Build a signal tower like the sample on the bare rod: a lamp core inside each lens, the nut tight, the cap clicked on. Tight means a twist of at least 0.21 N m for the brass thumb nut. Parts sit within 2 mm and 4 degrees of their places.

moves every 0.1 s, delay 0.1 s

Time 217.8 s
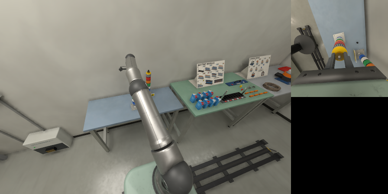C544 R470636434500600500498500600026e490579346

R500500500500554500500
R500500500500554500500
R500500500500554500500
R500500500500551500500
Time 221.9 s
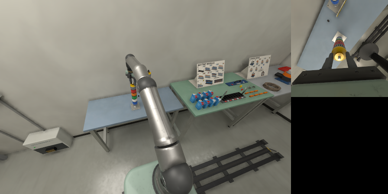C544 R470636434500600500587500451039e500577349

R500500500500480500500
R500500500
hold
R500500501500501500476
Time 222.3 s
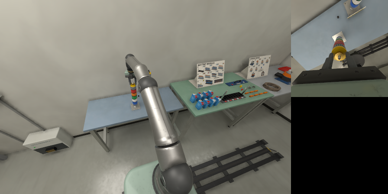C544 R470636434500600500599500487039e501577349

hold
hold
R500500500500500500500
R500500500500512500500
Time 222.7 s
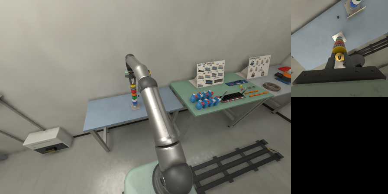C544 R470636434500600500599500486026e501578349

R500500500500534500500
R500500500500549500500
R500500500500553500500
R500500500500554500500
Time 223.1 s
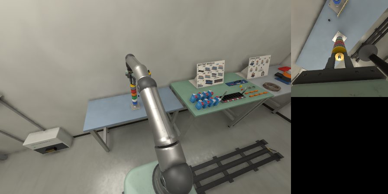C544 R470636434500600500578500437026e500577349

R500500500500554500500
R500500500500554500500
R500500500500554500500
R500500500500553500500
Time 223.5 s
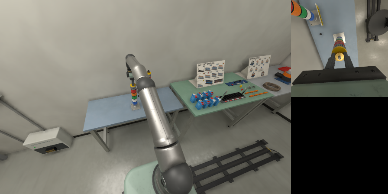C544 R470636434500600500507500400026e498577348

R500500500500554500500
R500500500500554500500
R500500500500554500500
R500500500500554500500
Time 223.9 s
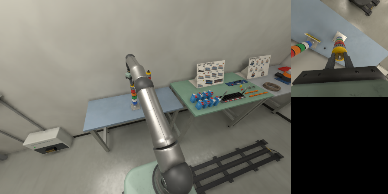C544 R470636434500600500432500427026e496577347

R500500500500554500500
R500500500500554500500
R500500500500554500500
R500500500499554500500
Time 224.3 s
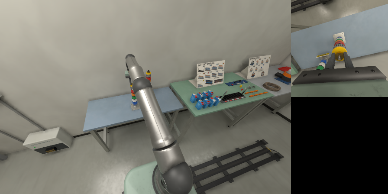C544 R470636434500600501401500510026e494577346

R500500500499553500500
R500500500500553500500e492503498
R501500500500554500500
R501500500500554499500
